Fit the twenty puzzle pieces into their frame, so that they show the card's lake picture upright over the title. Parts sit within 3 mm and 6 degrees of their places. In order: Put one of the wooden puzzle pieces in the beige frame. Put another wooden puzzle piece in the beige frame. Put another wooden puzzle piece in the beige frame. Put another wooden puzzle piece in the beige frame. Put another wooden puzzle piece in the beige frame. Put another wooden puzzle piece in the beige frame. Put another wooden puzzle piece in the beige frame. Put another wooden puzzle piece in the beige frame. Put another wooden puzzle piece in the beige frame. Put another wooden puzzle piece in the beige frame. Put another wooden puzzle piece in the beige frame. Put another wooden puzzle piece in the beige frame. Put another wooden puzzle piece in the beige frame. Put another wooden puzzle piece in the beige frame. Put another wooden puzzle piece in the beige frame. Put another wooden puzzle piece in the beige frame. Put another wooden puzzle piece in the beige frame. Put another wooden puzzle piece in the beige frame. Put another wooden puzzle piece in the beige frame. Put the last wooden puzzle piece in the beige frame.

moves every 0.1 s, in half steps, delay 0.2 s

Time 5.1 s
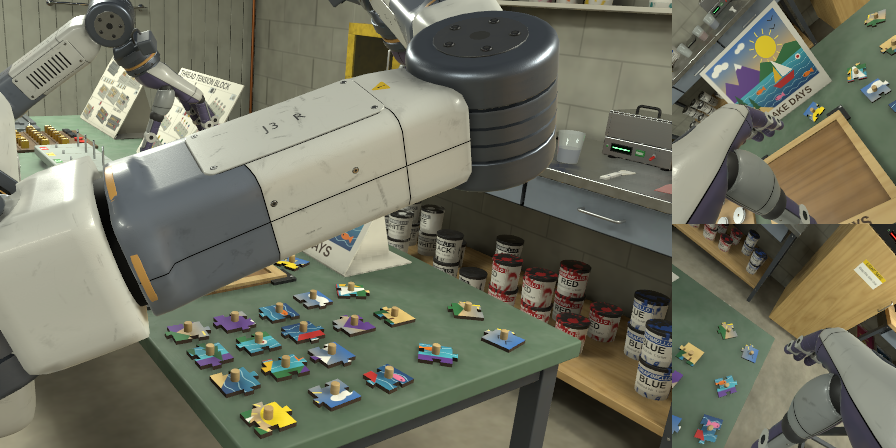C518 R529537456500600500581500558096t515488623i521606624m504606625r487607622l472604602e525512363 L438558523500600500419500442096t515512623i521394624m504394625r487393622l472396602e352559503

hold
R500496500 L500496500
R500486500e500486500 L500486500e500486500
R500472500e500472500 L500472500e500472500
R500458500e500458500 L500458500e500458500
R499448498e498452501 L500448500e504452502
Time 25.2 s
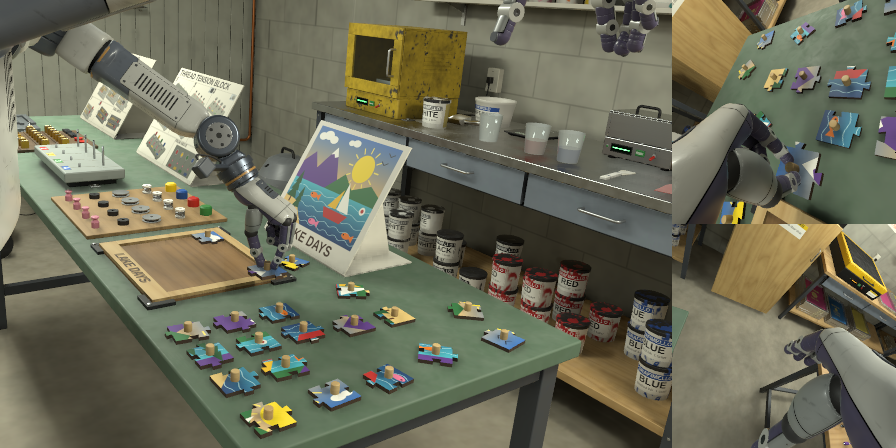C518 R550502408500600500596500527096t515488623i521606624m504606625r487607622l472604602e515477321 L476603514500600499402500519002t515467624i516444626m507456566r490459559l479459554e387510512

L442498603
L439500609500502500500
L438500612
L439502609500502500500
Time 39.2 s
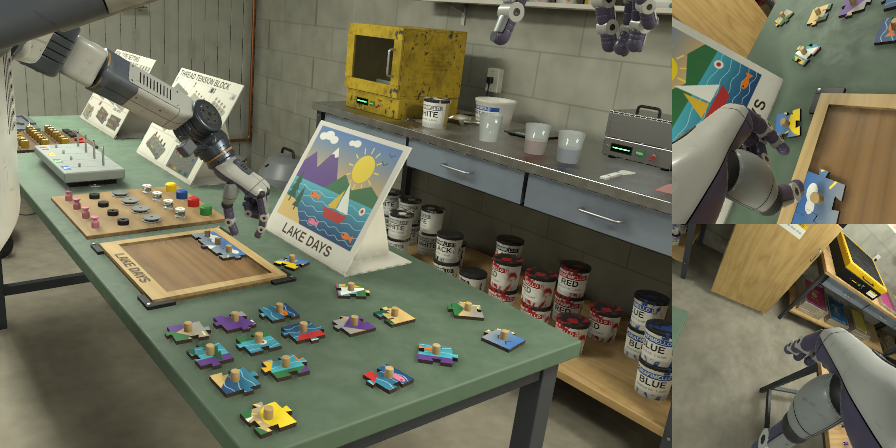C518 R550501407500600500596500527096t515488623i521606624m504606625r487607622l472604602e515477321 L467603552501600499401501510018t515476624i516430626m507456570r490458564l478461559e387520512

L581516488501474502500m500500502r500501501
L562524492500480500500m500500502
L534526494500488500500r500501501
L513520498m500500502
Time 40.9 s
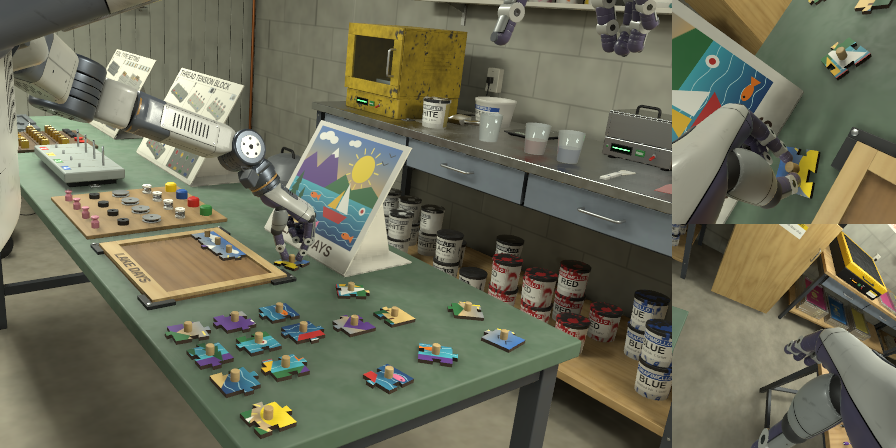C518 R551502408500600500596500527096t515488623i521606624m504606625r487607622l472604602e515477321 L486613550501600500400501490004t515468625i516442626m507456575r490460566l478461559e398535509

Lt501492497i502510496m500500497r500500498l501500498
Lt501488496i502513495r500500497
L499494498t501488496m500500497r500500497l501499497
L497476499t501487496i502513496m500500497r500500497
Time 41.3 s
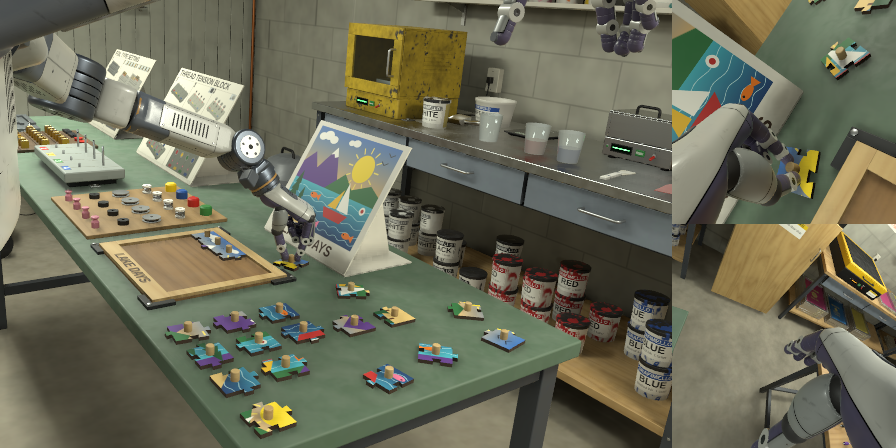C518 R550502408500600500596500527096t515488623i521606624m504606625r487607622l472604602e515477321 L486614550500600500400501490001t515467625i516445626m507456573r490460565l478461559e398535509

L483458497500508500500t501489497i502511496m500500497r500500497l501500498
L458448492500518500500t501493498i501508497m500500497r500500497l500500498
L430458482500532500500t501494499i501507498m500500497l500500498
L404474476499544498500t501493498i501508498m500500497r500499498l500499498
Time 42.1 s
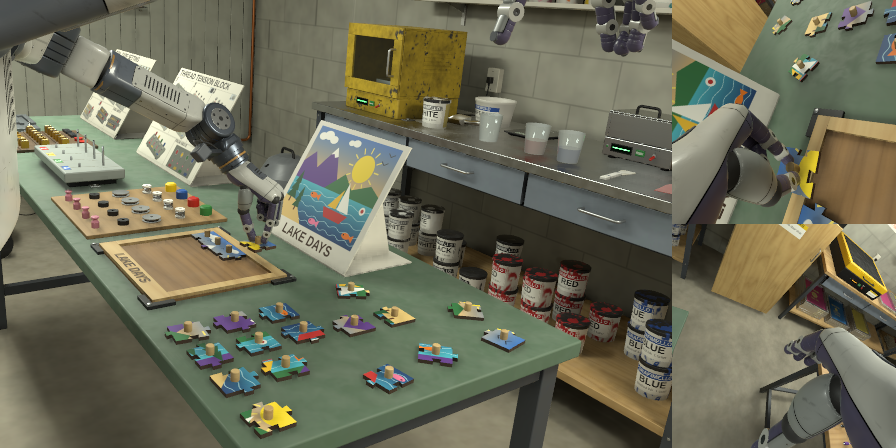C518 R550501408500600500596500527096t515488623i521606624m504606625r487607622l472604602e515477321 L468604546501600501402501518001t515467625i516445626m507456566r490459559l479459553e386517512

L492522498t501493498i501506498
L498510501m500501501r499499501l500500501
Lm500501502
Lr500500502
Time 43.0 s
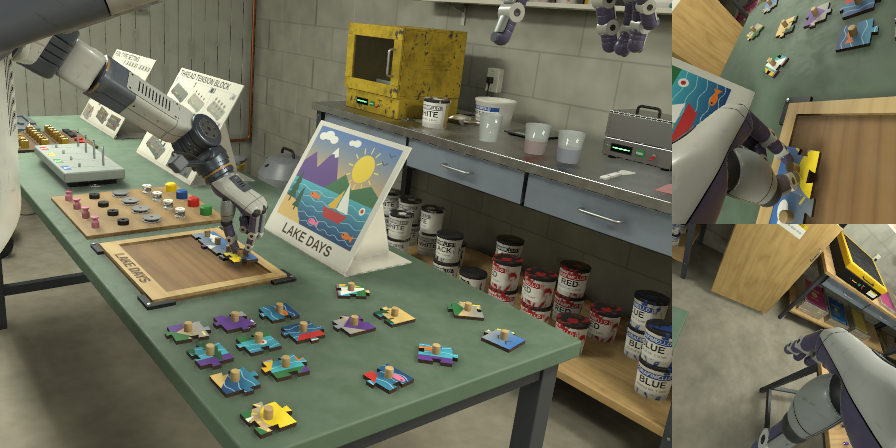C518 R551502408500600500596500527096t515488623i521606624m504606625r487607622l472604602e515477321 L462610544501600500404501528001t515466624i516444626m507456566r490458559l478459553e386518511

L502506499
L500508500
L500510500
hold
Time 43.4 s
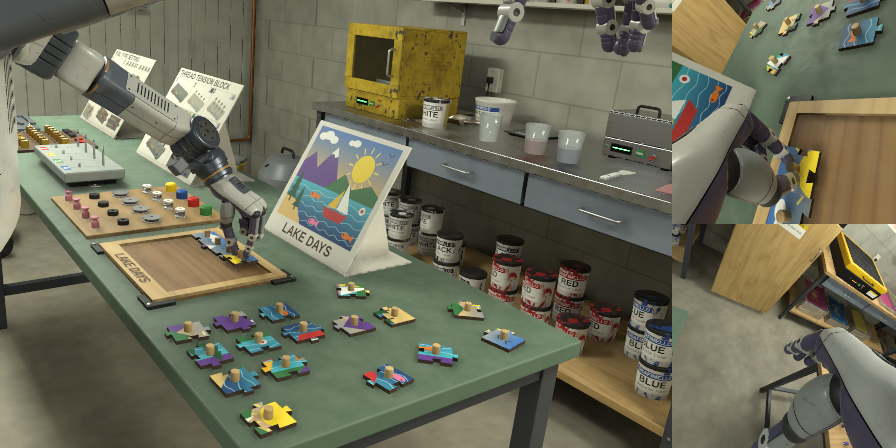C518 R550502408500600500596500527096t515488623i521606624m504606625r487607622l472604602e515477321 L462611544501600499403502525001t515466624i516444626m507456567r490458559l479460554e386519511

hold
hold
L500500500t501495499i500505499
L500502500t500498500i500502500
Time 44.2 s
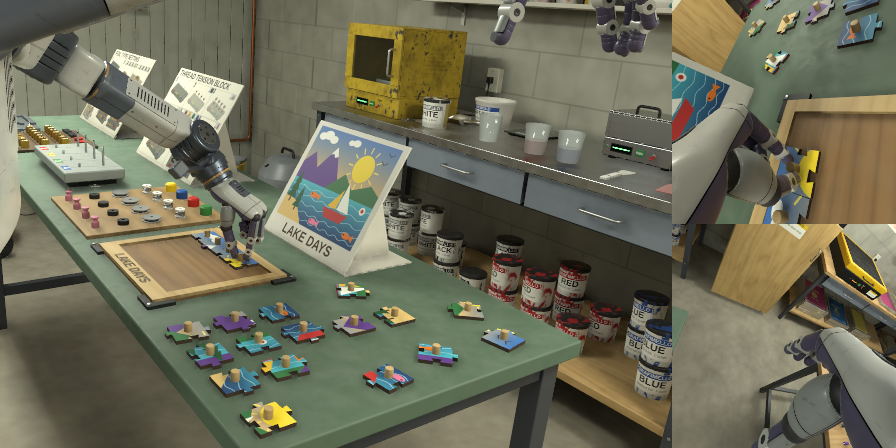C518 R550502408500600500596500527096t515488623i521606624m504606625r487607622l472604602e515477321 L462612544501600499403502525004t515468625i516443627m507456567r490458559l479460554e386521511

L526458485502498499500t500507500i499488499l500501504
L552456470500496500500t500503500i499493500m500500502l500501504
L581468452498492501500m500500502r500500502
L606484443500490500500m499500505l500500502
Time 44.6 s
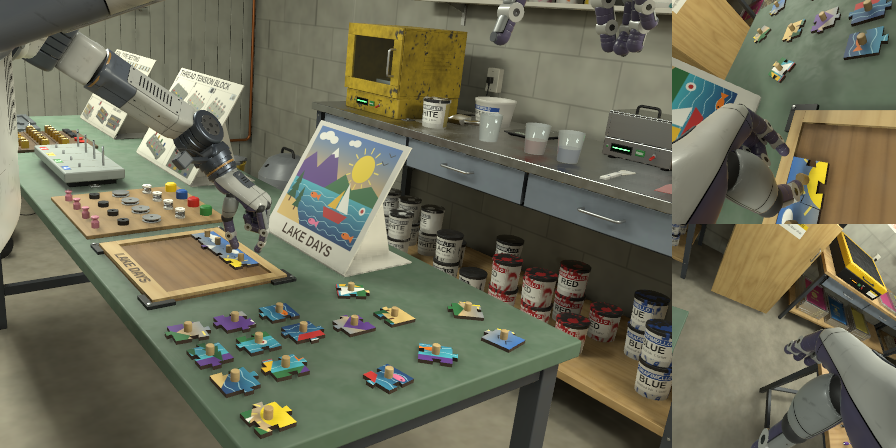C518 R550501408500600500596500527096t515488623i521606624m504606625r487607622l472604602e515477321 L465606542502600500403502524019t515477624i515430625m507456568r490458561l479461557e386516512

L617494437500490500500m500501504r500500502
L620498435500488500500m500500503r500500502
L622498434500488500500
L620498435502488499500r500501501
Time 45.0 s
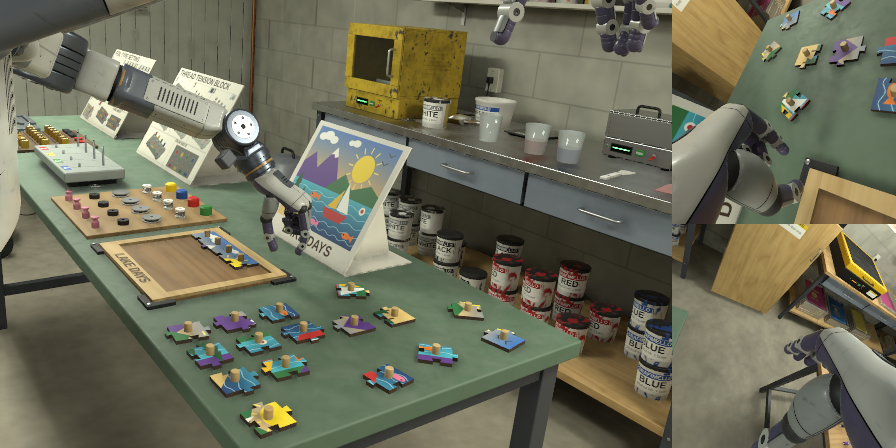C518 R550501408500600500596500527096t515488623i521606624m504606625r487607622l472604602e515477322 L490603529501600499401501517018t515476624i515430626m507457573r490458564l478461559e393529511

L619498434502490499500r500501501
L618500435501490502500r500501501
L619502434501488502500m500500501r500501501
L619500434500488500500e606536464
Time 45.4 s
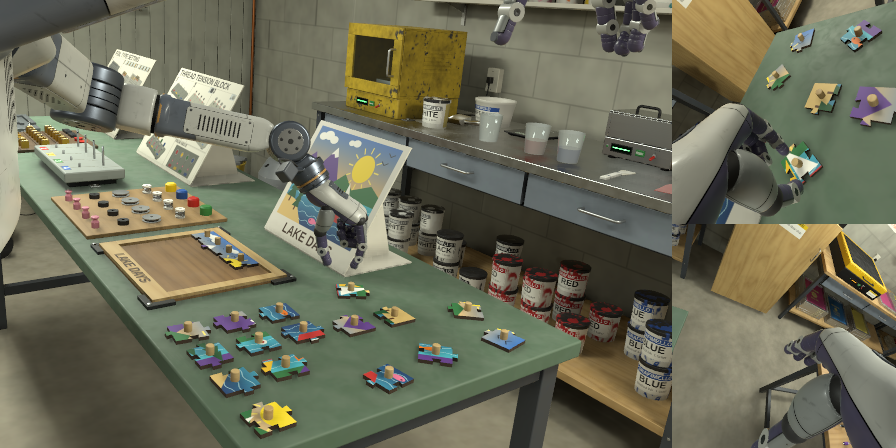C518 R550501408500600500596500527096t515488623i521606624m504606625r487607622l472604602e515477321 L514603516501600500400501510018t515476624i515430626m507456574r490459565l478461559e410542507

L619500434502488499500e609526457
L618500435502490499500
L618500432500490500500
L619502434500488500500
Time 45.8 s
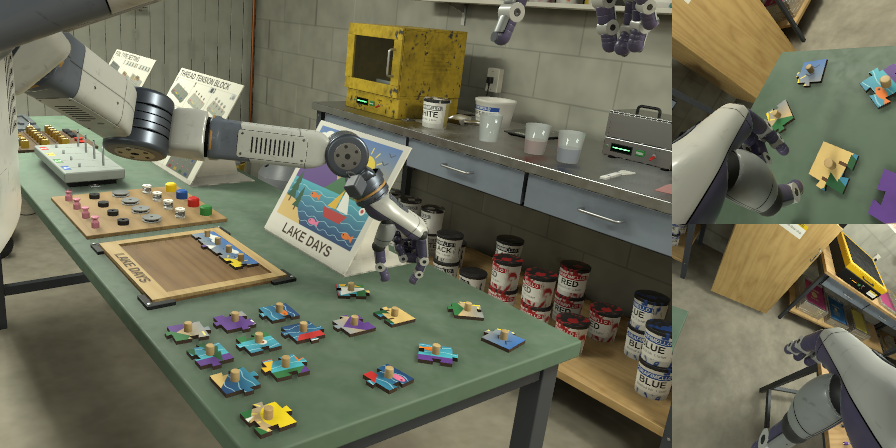C518 R551501408500600500596500527096t515488623i521606624m504606625r487607622l472604602e515477321 L538603503500600500400500502018t515476624i515430626m507456574r490460566l478461559e433548498

L619504436502488499500
L614508437502490499500
L597518446500492500500
L571526459500492500500
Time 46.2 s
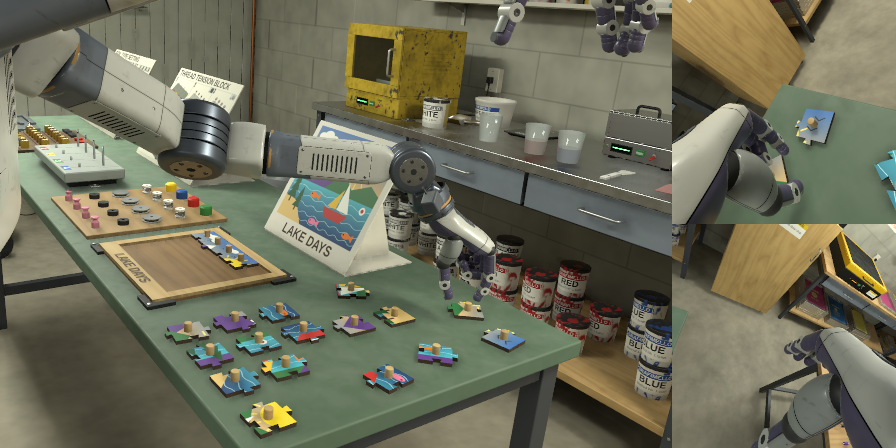C518 R551502408500600500596500527096t515488623i521606624m504606625r487607622l472604602e515477321 L560603492500600500400500495018t515476624i515430626m507456574r490460566l478461559e451548487

L539528479
L514524493502498499500
L501516502
L498508501
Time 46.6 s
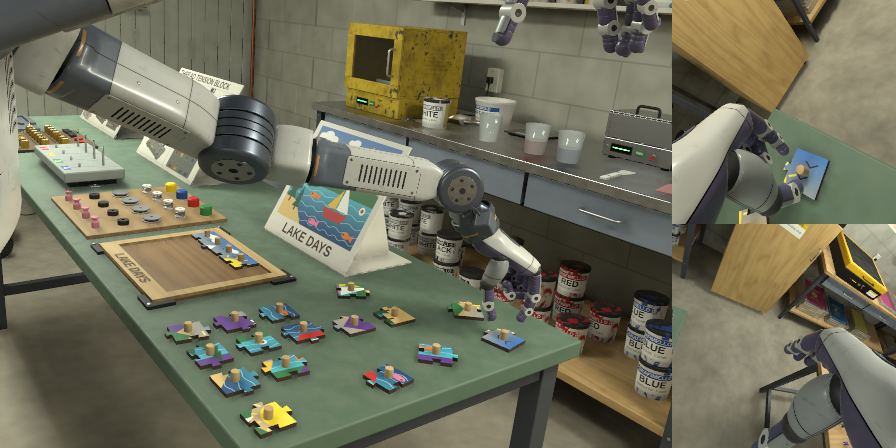C518 R551502407500600500596500527096t515488623i521606624m504606625r487607622l472604602e515477321 L573607484500600499400500491018t515476624i515430626m507456574r490460566l478461559e469544472

hold
hold
hold
L500512500t500496500i500506500
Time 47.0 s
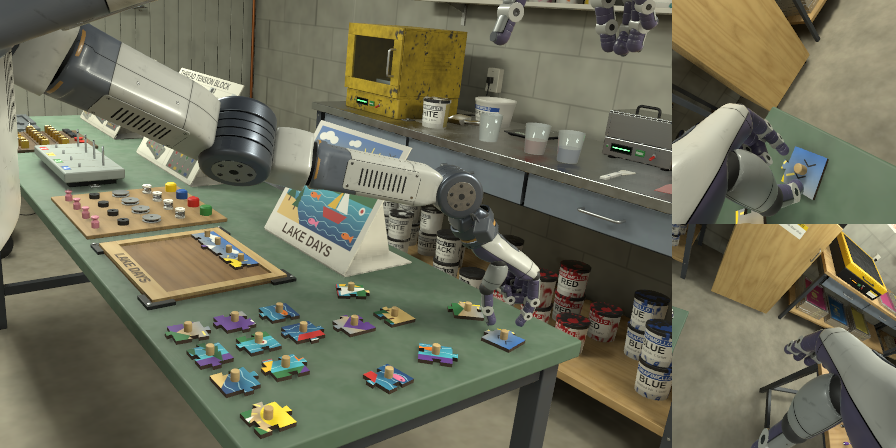C518 R550502408500600500596500527096t515488623i521606624m504606625r487607622l472604602e515477321 L573609485500600500400500490018t515476624i515430626m507456574r490460566l478461559e469544471

L502522499
L501526497t500496500i500506499
L502522499t500496500i500506500
L500516500
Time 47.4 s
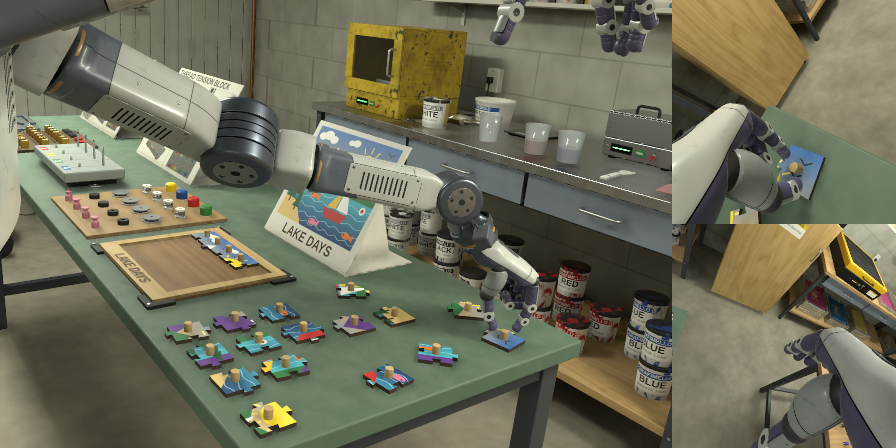C518 R550502408500600500596500527096t515488623i521606624m504606625r487607622l472604602e515477321 L573611484500600500400500490012t515473624i515435626m507456574r490460566l478461559e470545469

Lt500497500i501505500
L498502501501500502500t500497500i501506500
Lt500496500i501506500
Lt500496500i501506499
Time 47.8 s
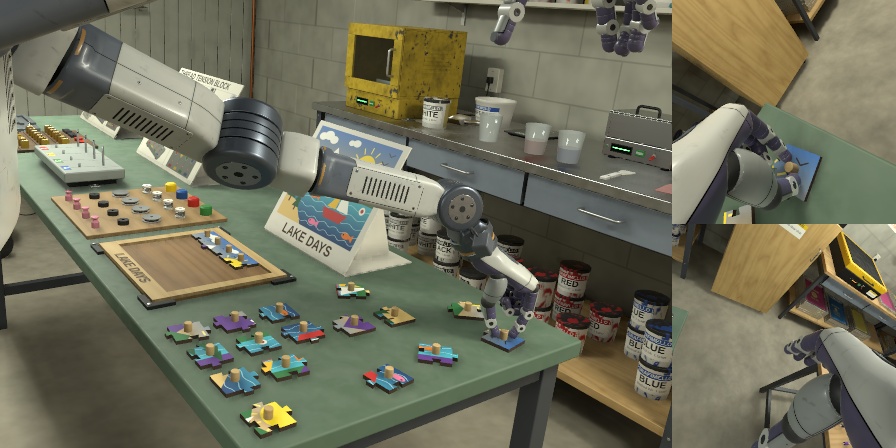C518 R550501408500600500596500527096t515488623i521606624m504606625r487607622l472604602e515477321 L573613484500600500400500490004t515468624i516442626m507456574r490460566l478461559e472544467

Lt500499500i500504499
Lt500495498i501507497m500500499r500500499
L498494501t501490497i502511496m500500497r500500497l501500497
L498478501t501488496i502512496
L486458507500494500500m500500497r500500497
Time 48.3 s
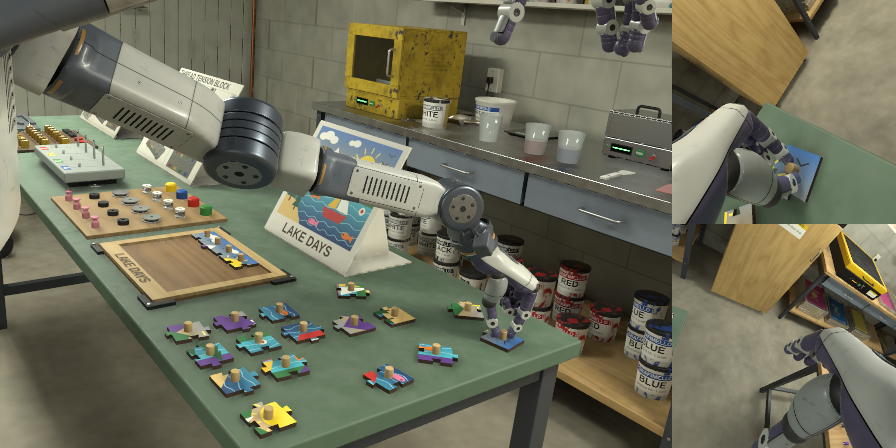C518 R550502408500600500596500527096t515488623i521606624m504606625r487607622l472604602e515477321 L573613484500600500400500490002t515468624i516445626m507456574r490460566l478461559e472544467

L464448518500486500500m500500497r500500497l501499498
L432454534500474500500m500500497r500500497l501499498
L406470547499466498500m500500497r500500497l500500498e398524591
L389488554497460499500m500500497r500500497l500500498e392520583
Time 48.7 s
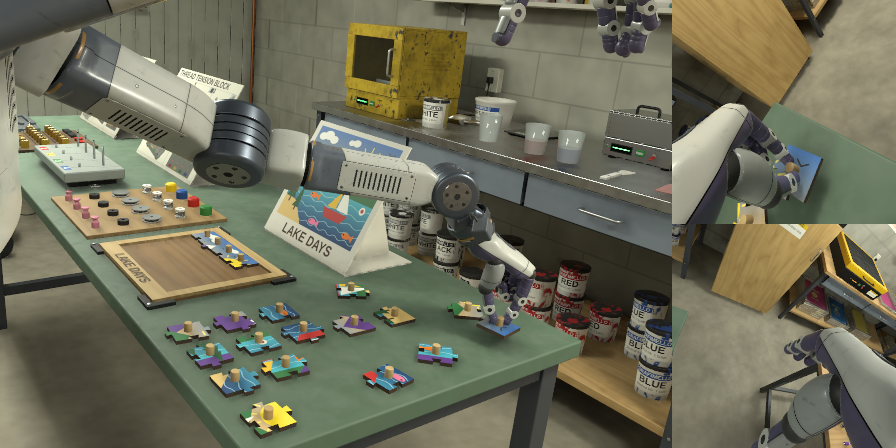C518 R551502408500600500596500527096t515488623i521606624m504606625r487607622l472604602e515477321 L568605487500600501401500484001t515467624i516445626m507456570r490460561l479460555e460548479

L384498557498456501500
L384500557498454501500m500500497r500499498l500499498
L384500557500454500500
L384500557500456500500
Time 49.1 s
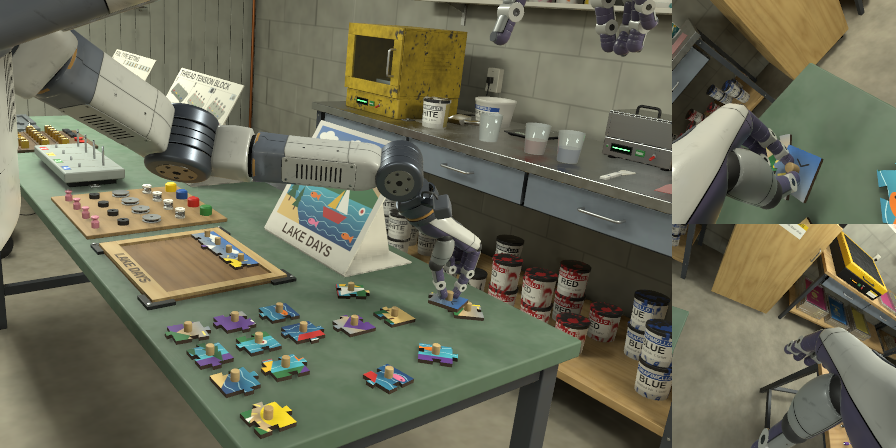C518 R550501408500600500596500527096t515488623i521606624m504606625r487607622l472604602e515477321 L549603496500600500408500461001t515467624i516445626m507456567r491460558l479460553e444551491

L384500557498456501500t502489497m500499498r499499499l500499499
L385500559498456501500
L383502560499456503500e414470534
L385502559499456503500r500498499e418462532
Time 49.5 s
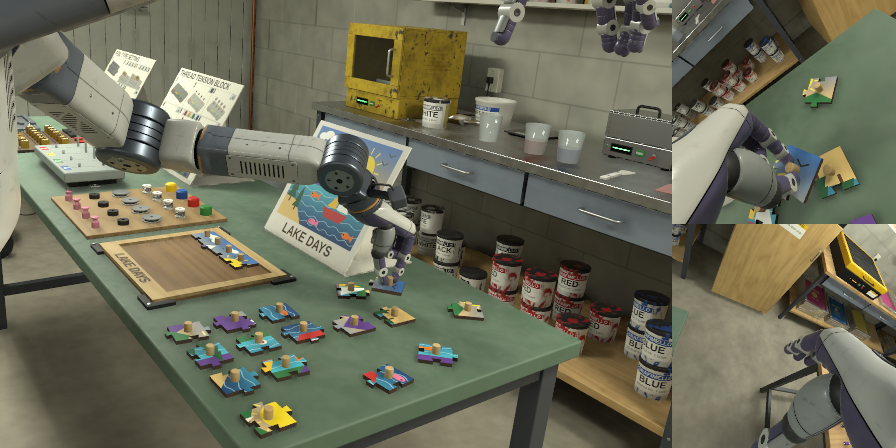C518 R550502408500600500596500527096t515488623i521606624m504606625r487607622l472604602e515477321 L526603507501600500425501434001t515467624i516445626m507456564r490459557l479459552e423551500

L385500559498456501500e423456528
L385500559498454501500e423450526
L384500557499454503500e429440524
L387502555501456502500
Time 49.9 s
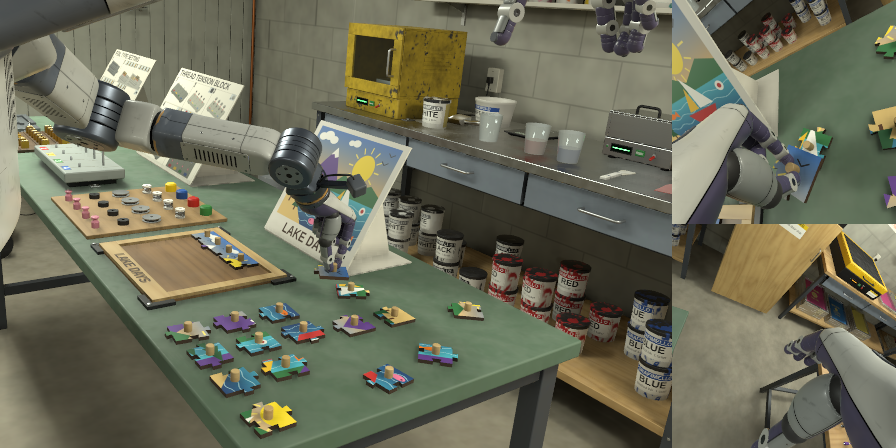C518 R551502408500600500596500527096t515488623i521606624m504606625r487607622l472604602e515477321 L499603519501600500452500412002t515467624i516445626m507455563r490457556l478458551e402541507

L388504556500458500500
L404514548498464501500
L428524537498472501500
L456532520501482502500
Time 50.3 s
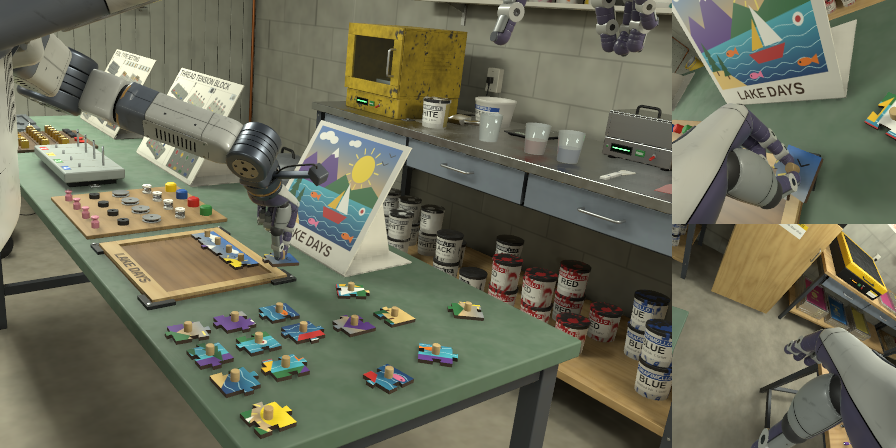C518 R550502408500600500596500527096t515488623i521606624m504606625r487607622l472604602e515477321 L476604530501600500480500402002t515467624i516445626m507455563r490457556l478458551e390527511

L481530511501492502500
L495520503
L500510500
hold
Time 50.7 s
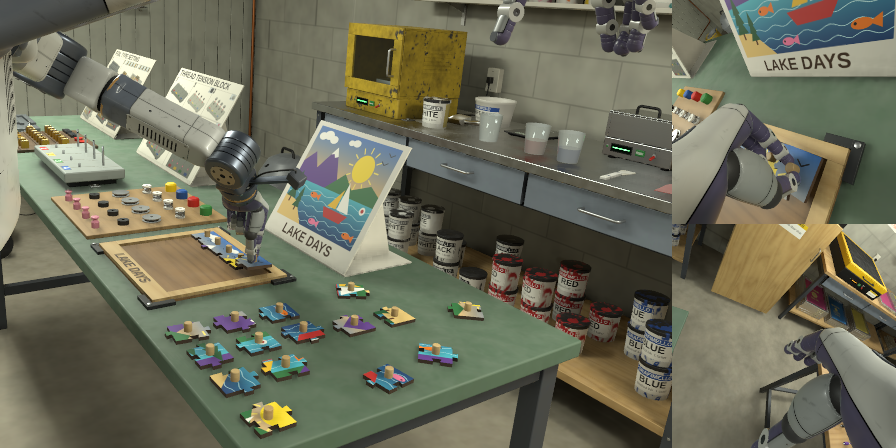C518 R551502408500600500596500527096t515488623i521606624m504606625r487607622l472604602e515477321 L468609534500600500491500400002t515467624i516445626m507455563r490457556l478458551e389527510

hold
hold
L502500499503498498500
L502502499508494497500
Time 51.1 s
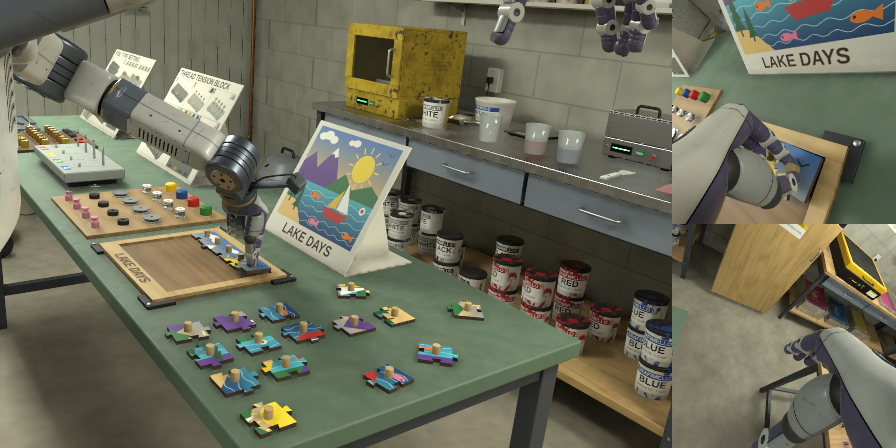C518 R550502408500600500596500527096t515488623i521606624m504606625r487607622l472604602e515477321 L468610534500600500491500400002t515467624i516445626m507455563r490457556l478458551e389528510

L502504499
L500506500
L500508500
L499510498
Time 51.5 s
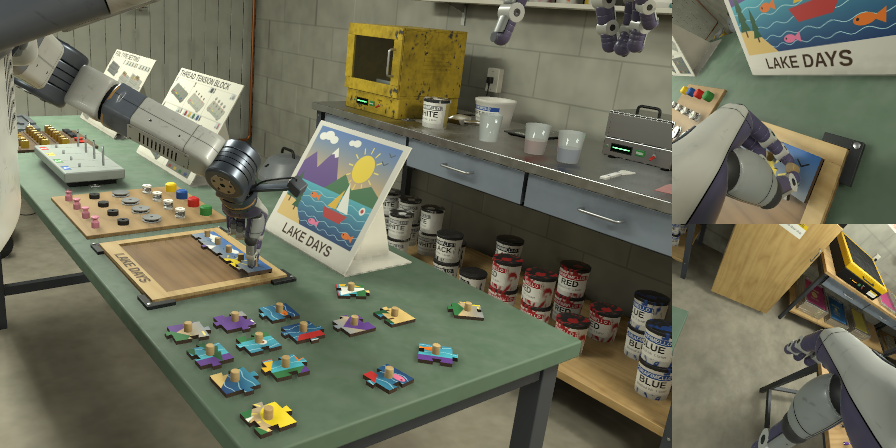C518 R550502408500600500596500527096t515488623i521606624m504606625r487607622l472604602e515477321 L469610534501600504493504400002t515467624i516445626m507455563r490457556l478458551e390529510

L500508500
hold
hold
hold
